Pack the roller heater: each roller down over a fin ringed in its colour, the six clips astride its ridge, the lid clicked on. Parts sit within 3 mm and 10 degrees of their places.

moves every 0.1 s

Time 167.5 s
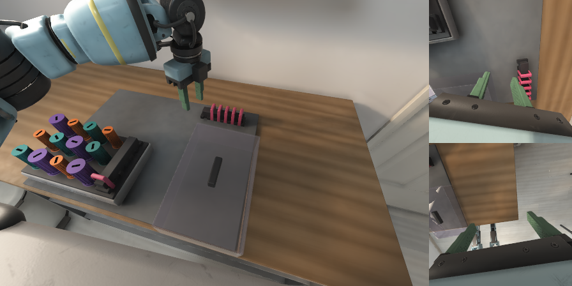C552 R586538282500600500598500479110e622484215 L488582350499600499556502583046e424535309 E511552

L533509538501477500500
L525512530501480500500
L517516520502485500500
L508513511502491500500
L502506505
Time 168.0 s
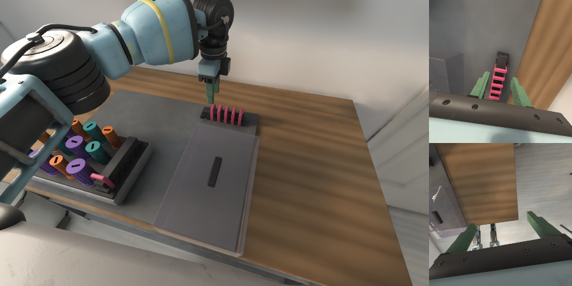C552 R586538282500600500598500479110e622484215 L500589363499600499527501596046e445537310 E511552

hold
hold
L500513499
L499526498
L499528499
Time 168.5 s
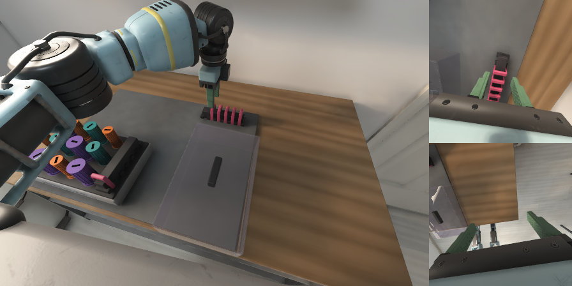C552 R586538282500600500598500479110e622485215 L500594363499600500527501596046e445540310 E511552

L499522500
L500514500
L500508499500500500460
L500502500500500500460
L500501500500500500463
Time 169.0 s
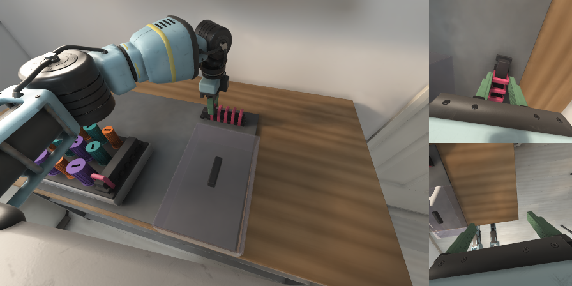C552 R586538282500600500598500479110e622485215 L500601363499600500527501596033e445543310 E511552

hold
L500498500
L500489500
L500478500
L500469500
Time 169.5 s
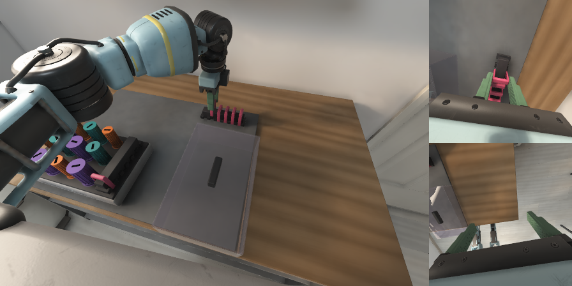C552 R586538282500600500598500479110e622485214 L500596363499600500527501596033e444541310 E511552

L499463499500501500500
L492455492500510500500
L483453483500519500500
L473465472499524500500
L466481465499526500500
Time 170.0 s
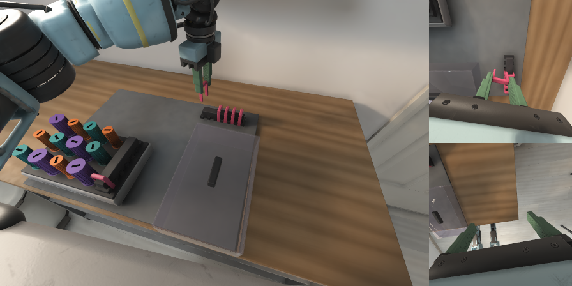C552 R586538282500600500598500479110e622485215 L493575356499600500548500587033e433531310 E511552

L461492460499527500500
L457497455499529501500e441499487
L455500452499531501500
L454500452499532500500
L454500452498532500500
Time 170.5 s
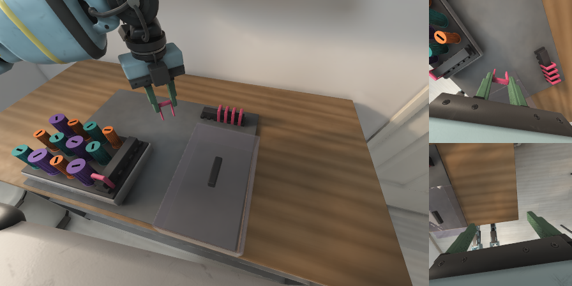C552 R586538282500600500598500479110e622485215 L469572330500600501590500545033e402531302 E511552

L454500452498531501500
L454500452499531501500
L454500451499532500500
L456504453499531500500e456504459
L459510457499530501500e459504456
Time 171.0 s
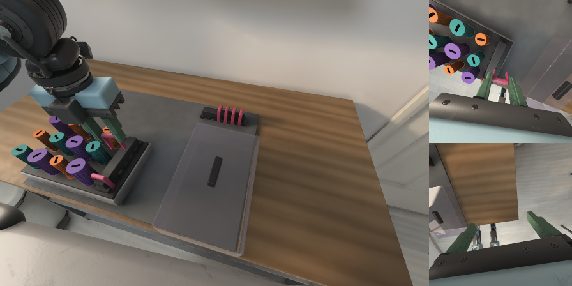C552 R586537282500600500598500479110e622484215 L445573305499600501599501489033e376534284 E511552

L471517469499523501500
L486524484498512500500
L496521495
L500511500
hold
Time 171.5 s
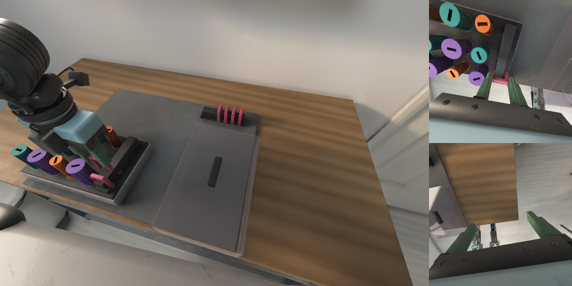C552 R586537282500600500598500479110e622484214 L439581299499600499596501473033e368538274 E511552

L500500500
hold
L500501500501500500500
L500502499
L500504499
L500505499
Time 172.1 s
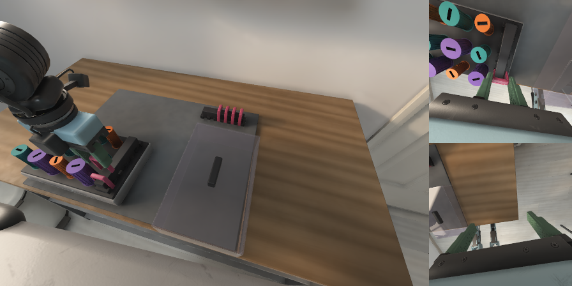C552 R586537282500600500598500479110e622484215 L439582299499600500596501473033e368538274 E511552

L500505500
L500505500
L500507500
L500500500
hold
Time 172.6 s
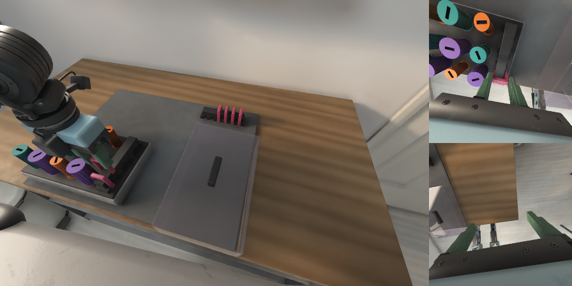C552 R586538282500600500598500479110e622485215 L439582299499600500596501473033e368538274 E511552

hold
hold
hold
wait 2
L499499500
hold
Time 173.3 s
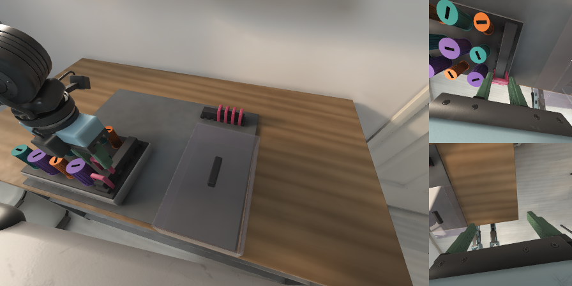C552 R586537282500600500598500479110e622484214 L439582299499600500596501473033e368538273 E511552

hold
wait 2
L500501500
L500504500
L500506500
L500506500
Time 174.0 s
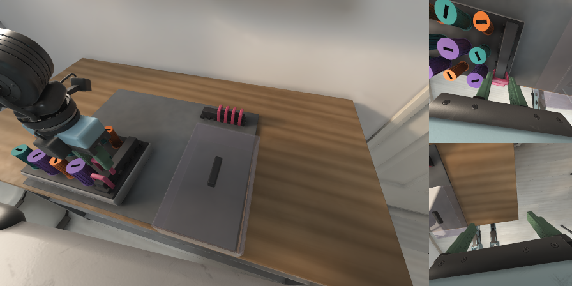C552 R586537282500600500598500479110e622484214 L439584299499600500596501473033e368539273 E511552

L500505500
L500505500
L500505500
L500506500
L500506500
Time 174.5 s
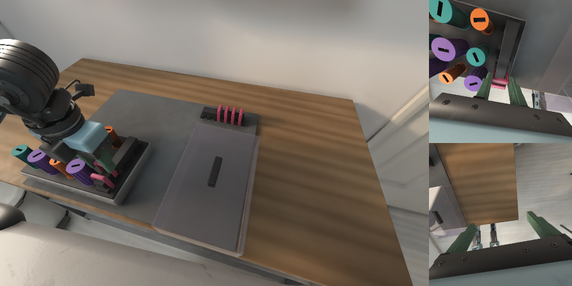C552 R586537282500600500598500479110e622484214 L439586299499600500596501473033e368540273 E511552

L500506500
L500505500
L499505500
L499505500
L500506500
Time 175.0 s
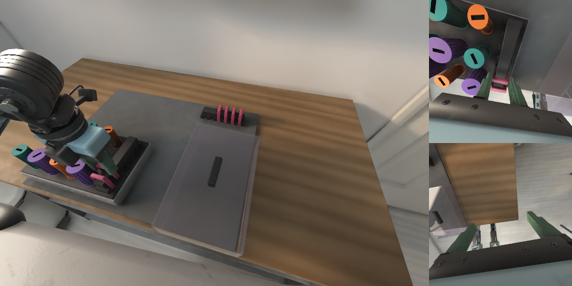C552 R586537282500600500598500479110e622484214 L439590299499600500596501473033e367541273 E511552

L501505500
hold
L500501500
hold
hold
L500501500500500500510
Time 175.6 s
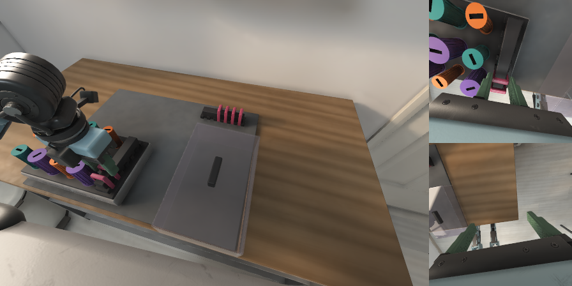C552 R586537282500600500598500479110e622484215 L439590299499600500596501473033e367541273 E511552

L500501500500500500506
hold
hold
L500493500
L500480500
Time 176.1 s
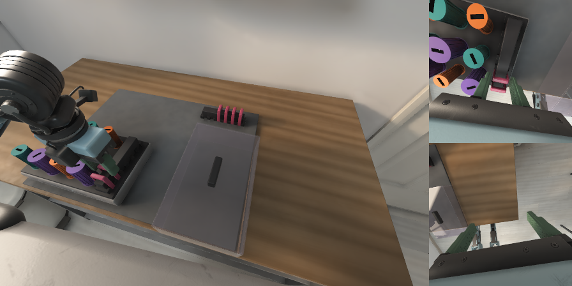C552 R586537282500600500598500479110e622484214 L439589299499600500596501473039e367541273 E511552

L506471506500496500507
L519471518500487500500
L532480529499479500500e530491538
L540492537499474501500e539493543
L543501541500472501500e544495541
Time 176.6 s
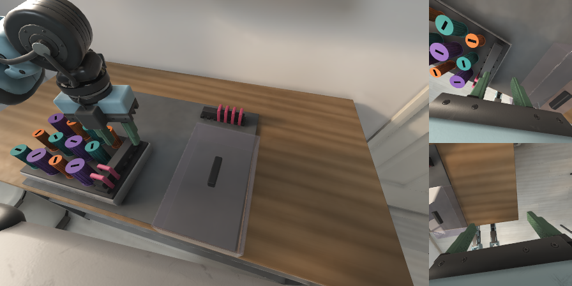C552 R586537282500600500598500479110e622484214 L453578312498600499600502506046e379536287 E511552

L545504542501471500500
L545505542501470500500
L545506542501470500500
L545505542501470500500
L545505542501470499500
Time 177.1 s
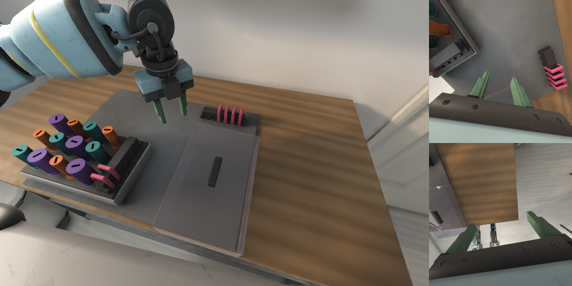C552 R586538282500600500598500479110e622484215 L475581332498600499585502553046e405536304 E511552

L545505542501471499500
L544506542501471500500
L543506541501471500500
L540508537501474500500
L534510533501477500500
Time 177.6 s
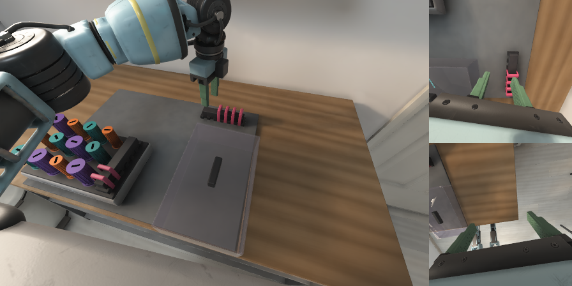C552 R586538282500600500598500479110e622484215 L500584355498600498543502590046e436536310 E511552

L524514524502481500500
L515516516502486500500
L506511508
L501504503
hold
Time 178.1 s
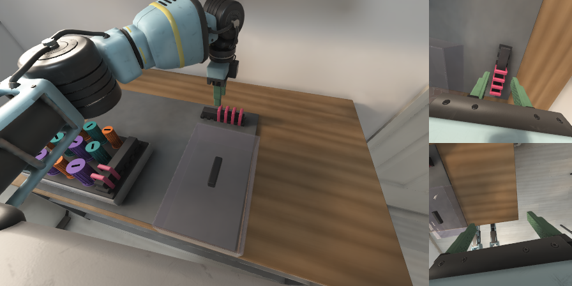C552 R586538282500600500598500479110e622484215 L505589361498600499527501596046e449538310 E511552

hold
L501513500500500499500
L501525501
L500527501
L501521501
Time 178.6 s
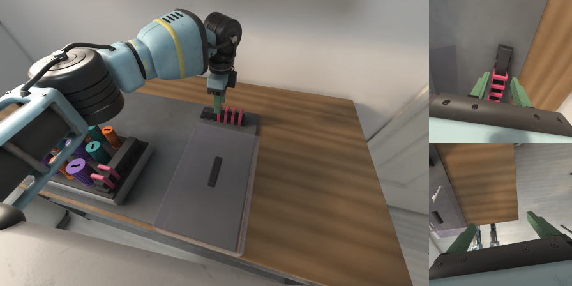C552 R586538282500600500598500479110e622484214 L505598361499600499527501596046e449542310 E511552

L501514499
L500508500500500500460
L499503500500500500460
L500501500500500500460
L500500500500500500490
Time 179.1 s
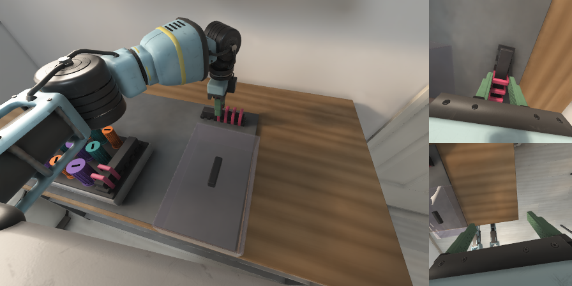C552 R586538282500600500598500479110e622484215 L506601361499600499527501596033e449545310 E511552

L500498500500500500490
L500489500500500500490
L500478500
L500469500
L498462499500501500500
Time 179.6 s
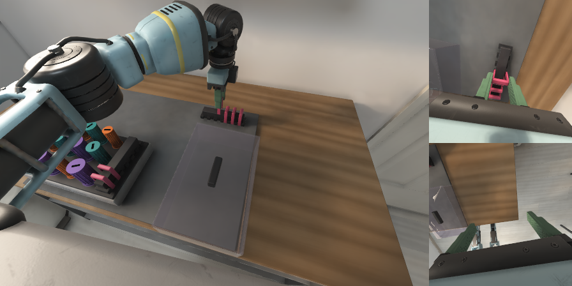C552 R586538282500600500598500479110e622484215 L506593361499600499527501596033e449540310 E511552

L491456492500510500500
L482454484500519500500
L471465475500524500500e454482500
L462480468499526500500
L456492463499528501500
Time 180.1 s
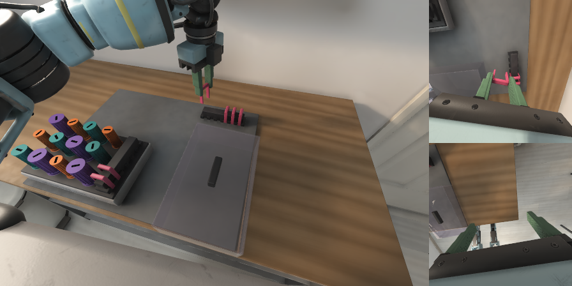C552 R586538282500600500598500479110e622485215 L492573350499600500561500579033e431531310 E511552

L454497459499530501500
L452499457499532500500
L451500457498532500500
L451500457498531501500
L451500457499531501500e448503473
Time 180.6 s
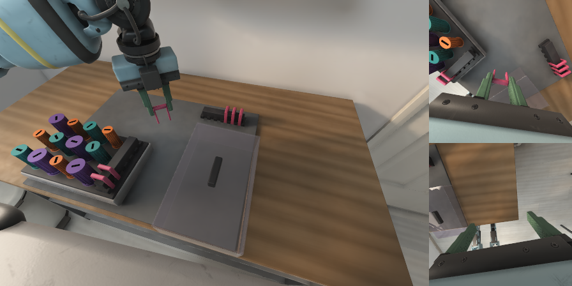C552 R586537282500600500598500479110e622485214 L467572327499600500594501533033e400534301 E511552

L451500458499532500500e449501468
L451500458499532500500
L454504459499531500500
L458511463499529501500
L471519474499521501500
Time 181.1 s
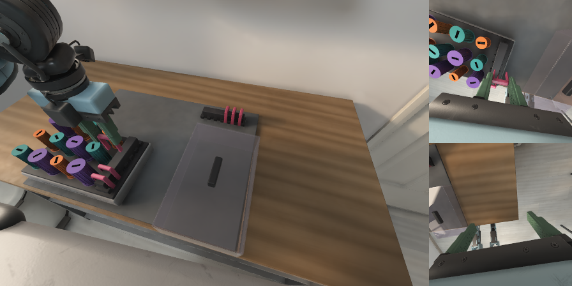C552 R586538282500600500598500479110e622485215 L444574308499600501598501483033e375536282 E511552

L487524488499510500500
L497519497
L499509500499501500500
hold
hold
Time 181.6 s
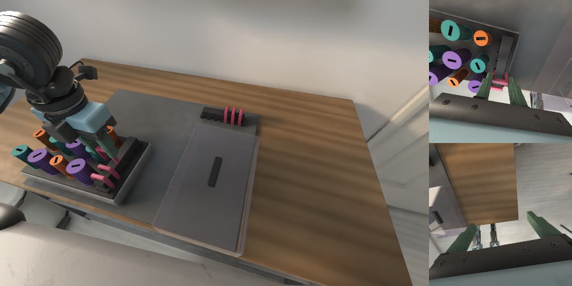C552 R586538282500600500598500479110e622485215 L441581305499600499596501473033e371539277 E511552

hold
L500501500
L500503500
L500505500
L500505500
L500505500
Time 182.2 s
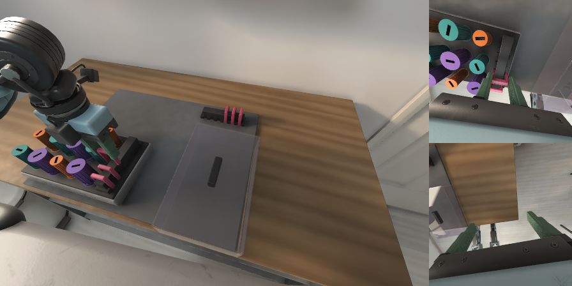C552 R586538282500600500598500479110e622485215 L441583305499600499596501473033e371540277 E511552

L500505500
L500507500
L500500500
hold
hold
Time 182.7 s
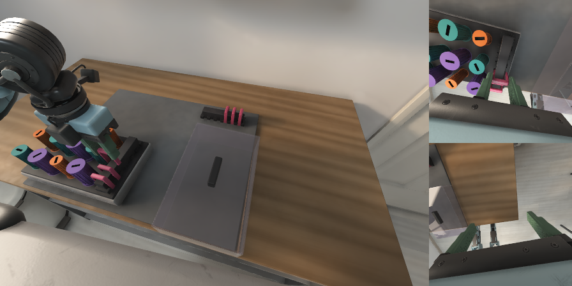C552 R586538282500600500598500479110e622484214 L441583305499600499596501473033e371540277 E511552

hold
hold
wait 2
L500499500
L500498501
hold
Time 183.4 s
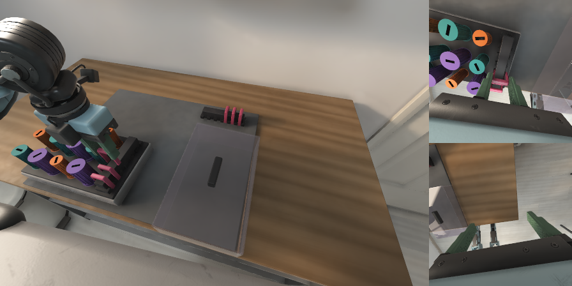C552 R586538282500600500598500479110e622485215 L441583305499600499596501474033e371540277 E511552

L500500501
hold
L500502500
L500504500
L500505500
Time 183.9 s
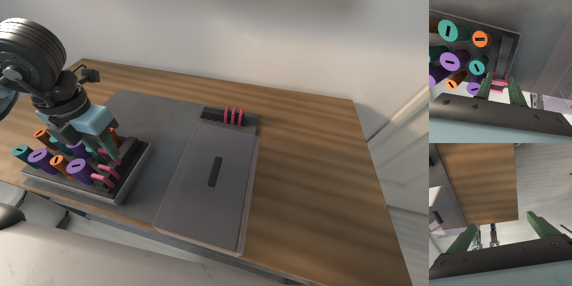C552 R586538282500600500598500479110e622485215 L441583305499600499596501474033e371540278 E511552

L499507500
L500500500
hold
hold
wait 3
L500499500
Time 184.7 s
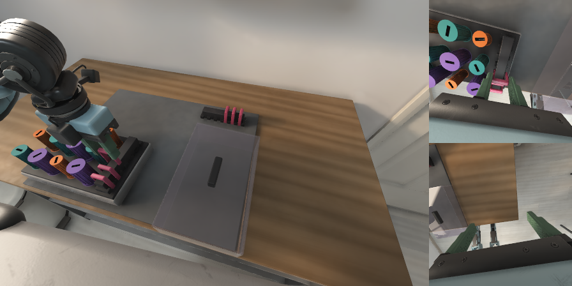C552 R586538282500600500598500479110e622485215 L441583305499600499596501473033e371540277 E511552

L500498500
hold
L499499500
hold
hold
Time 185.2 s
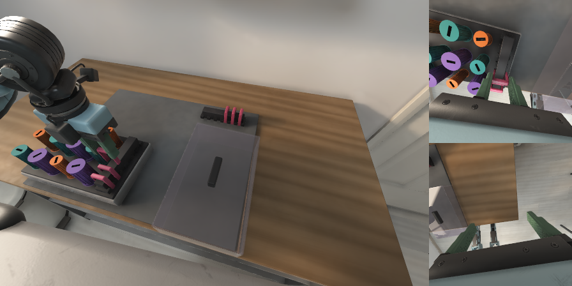C552 R586538282500600500598500479110e622485215 L441582305499600499596501474033e371540277 E511552

L500502500
L500504500
L500506500
L500506500
L500506500
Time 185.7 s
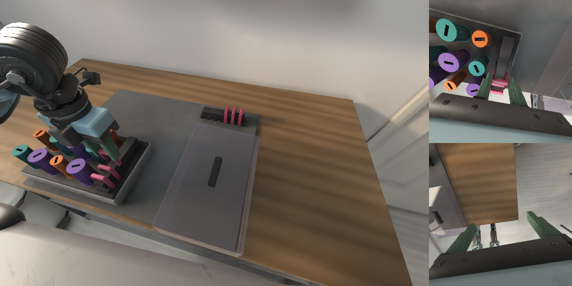C552 R586538282500600500598500479110e622485215 L441584305499600499596501474033e371541277 E511552

L500505500501500500500
L500505500
L500505500
L500506500
L500506500
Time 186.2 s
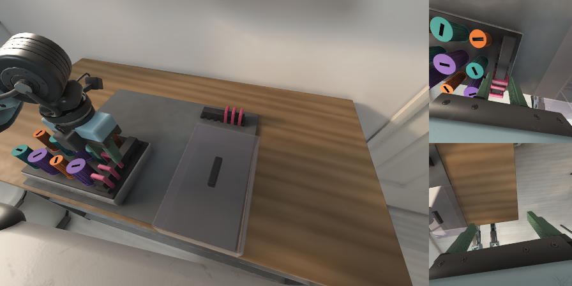C552 R586538282500600500598500479110e622485215 L441587305499600500596501473033e370542277 E511552

L500505500
L500505500
L500505500
L500506500
L500505500
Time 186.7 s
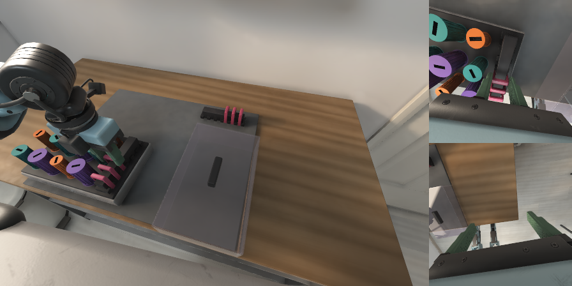C552 R586538282500600500598500479110e622485215 L441590305499600500596501473033e370543276 E511552

hold
hold
L500500500500500500510
L500500500500500500506
hold
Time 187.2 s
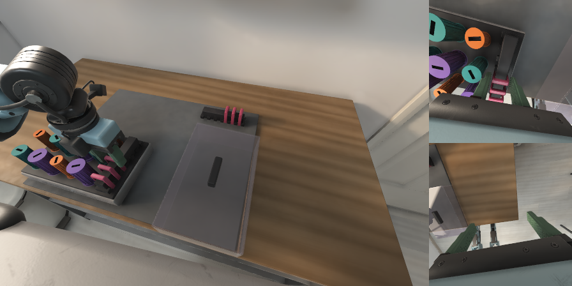C552 R586538282500600500598500479110e622485215 L441591305499600500596501473039e370543276 E511552

hold
L500498500
L500487500
L502475501500499500507
L513470510500492500500
